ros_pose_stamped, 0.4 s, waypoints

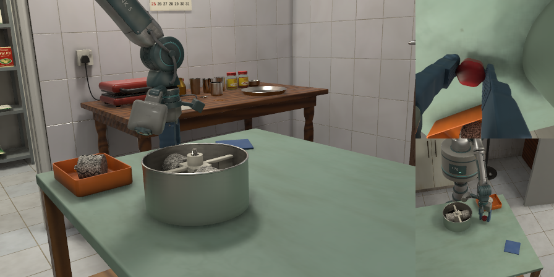R 627 266 815, 1 0 -100, -27 -96 0, 42. Camera 577 -661 1101, 14 96 -24, 99 -16 -5
pose: {position: {x: 0.6265, y: 0.2664, z: 0.8146}, orientation: {x: -0.991, y: 0.136, z: -0.005, w: 0.001}}
gripper: {position: 0.0417}

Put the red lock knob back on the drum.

pose: {position: {x: 0.6376, y: 0.2072, z: 0.9177}, orientation: {x: -0.995, y: 0.095, z: -0.002, w: 0.000}}
gripper: {position: 0.0259}
